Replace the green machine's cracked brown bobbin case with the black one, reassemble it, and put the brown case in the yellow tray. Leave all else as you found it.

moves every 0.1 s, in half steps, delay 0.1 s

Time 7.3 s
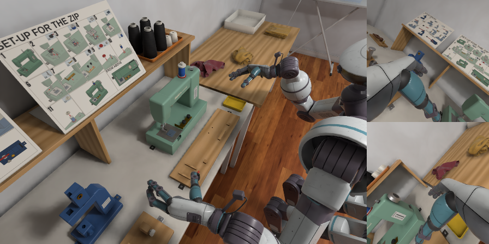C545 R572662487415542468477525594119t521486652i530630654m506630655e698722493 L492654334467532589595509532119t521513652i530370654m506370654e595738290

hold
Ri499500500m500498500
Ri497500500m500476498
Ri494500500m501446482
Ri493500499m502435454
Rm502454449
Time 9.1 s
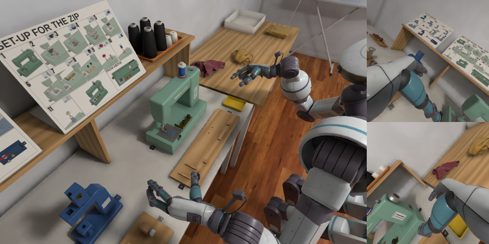C545 R572661487415542468477525594052t522507653i522604653m508554593e698722493 L492654334467532589595509532119t521513652i530370654m506370654e595738290

Rt500509493i502491485
R500498500t502511486i501496492 L500498500
R500492500t502510483i501497492e492502490 L500492500e506490488
R500482500t501505490i501497495e483500481 L500482500e511476478
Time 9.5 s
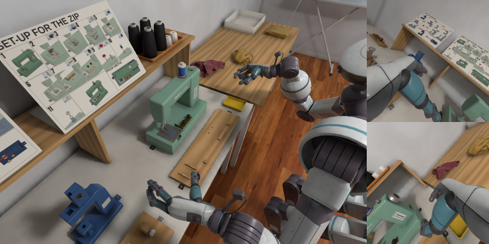C545 R572661487415542468477525594033t524521640i524594639m508554593e697722493 L492653334467532589595509532119t521513652i530370654m506370654e595738289

R500470498t500501498i500499500e481492475 L500472500e515464474
R500462498t500505499i500496500m500500498e481480475 L502462498e513454476
R500452500t500501497i500499498m500501500e481470477 L502452500e509448476
R500444502t500501500i500498499m501500500e477464483 L500444500e503444474
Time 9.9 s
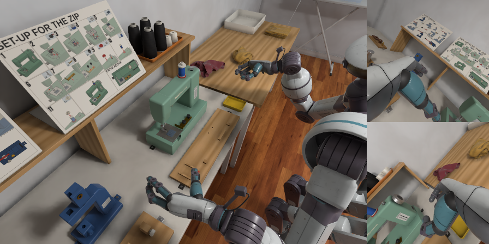C545 R572653487415542468477525594027t524525635i524590636m508554592e693718488 L493646334467532589595509531119t521513652i530370654m506370654e597729284

R500440500t501505500i501495498m500500497e474460485 L500440500e497442474
R500444500t500499498i500501499m500500501e480460487 L500444500e497446480
R500450500502500500500e488462486 L500450500502500502500e502452488
R500454500m500500502e490462488 L500454500e502456492
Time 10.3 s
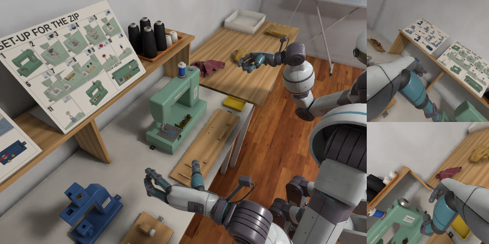C545 R572641487415542468477525594027t524525633i525591635m509555593e688710485 L493634334467531589595509531119t521513652i530370654m506370654e596717280

R500456500e492464488 L500458500e502458494
R500454500e492462488 L500454500e498456492
R500456500e496462488 L500456500e500456494
R500454500e494460488 L500454500e498454494
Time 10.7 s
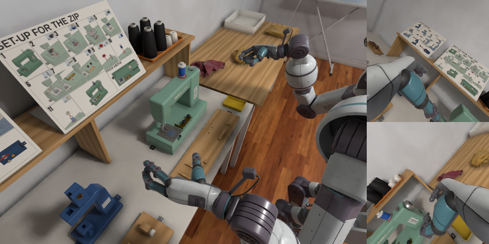C545 R572632487415542468477524594029t524524633i525592635m509555593e687702483 L493625334467531589594509531119t521513652i530370654m506370654e596708278

R500454502e494460488 L500454500e498454496
R500452500e494458486 L500452500e498454494
R500454500e496458486 L500454498e500454496
R500454498e497458484 L500454498e500454498
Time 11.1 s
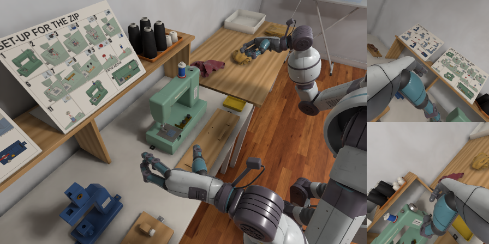C545 R572622487415542468477524594029t524524633i525592635m509555593e685693480 L493615334467531589595509531119t521513652i530370654m506370654e596699277

R500452500e497456484 L500452498e500454498
R500452500e499456482 L500454500e502454498
R500454500e501456480 L500456500e504454500
R500458500e503458476 L500456500e504454500
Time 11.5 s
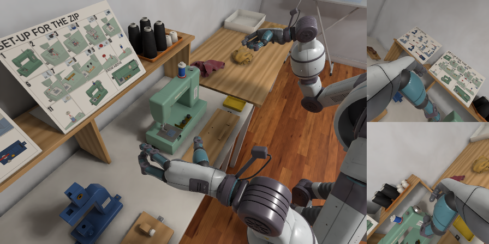C545 R572612487415542468477524594029t524524633i525592635m509555593e685684477 L493606334467531589594509531119t521513652i530370654m506370654e596689277

R500458500e501458472 L500456500e504454500
R500464500e505460468 L500462500e508456502
R500476500e513466462 L500472500e516462505
R500490502498502500500e509480466 L500486500498500498500e514472502
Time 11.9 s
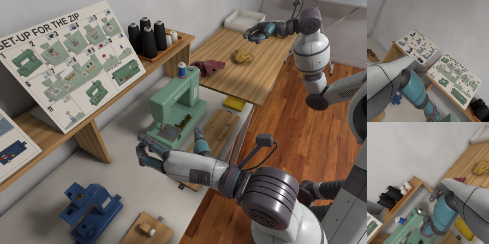C545 R572605487415542468477524594029t524524633i525592635m509555593e686676471 L492598334467531589595509531119t521513652i530370654m506370654e598680278

R500502500e499496474 L500498502e508486496
Re494506488 Le502496492
R500498500500500500500
hold
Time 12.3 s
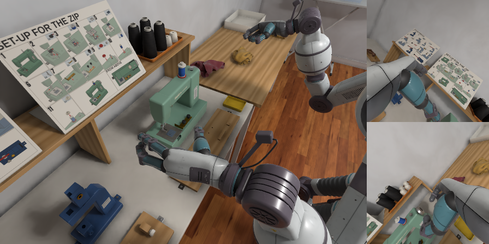C545 R572606487415542468477526594029t524524633i525592635m509555593e686676467 L492598334468532589595509531119t521513652i530370654m506370654e599678277

hold
hold
B500502500
B500506500
B500512500
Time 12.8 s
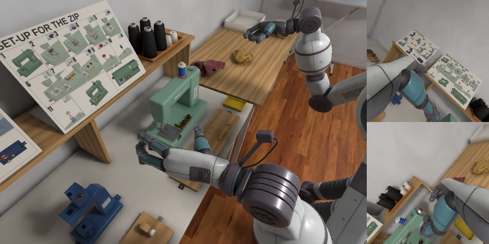C545 R572606487415541468477526594029t524524633i525592635m509555593e685675467 L492598334468532589595509531119t521513652i530370654m506370654e598678276

B500517500
B500522500
B500526500
B500530500
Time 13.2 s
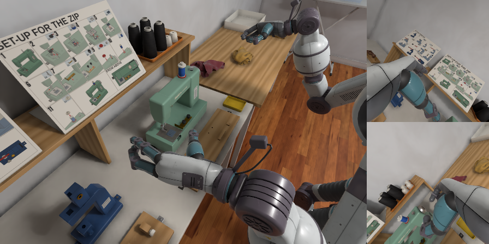C545 R567605482415541468477525594029t524524633i525592635m509555593e679675461 L487598329468532589595509531119t521513652i530370654m506370654e592678271

B500533500
B500535500
B500537500
B500539500
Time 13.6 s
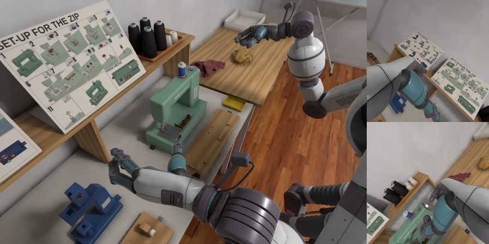C545 R555605471415542468477525594029t524524633i525592635m509555593e669675451 L475598319468532589595509531119t521513652i530370654m506370654e582678261

B500540500
B500540500
B500539500
L500500500 B500537500
